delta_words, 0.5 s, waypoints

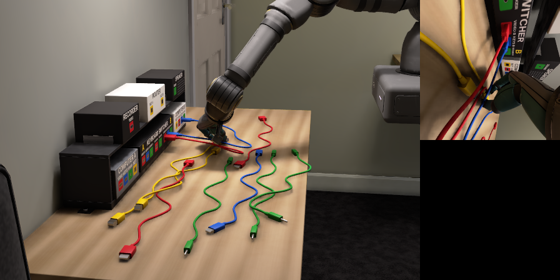R 21 392 1365, 42 74 52, -77 -1 64, 1, tips 12 30 104, 15 51 107, 5 36 56. Base. Camera 1165, 0 28 96, 100 1 0

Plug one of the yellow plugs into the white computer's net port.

R right 1 up 19 near 1 tipnear 1 ccw 1 close 1t503519493i502477490m500500497 B500500500
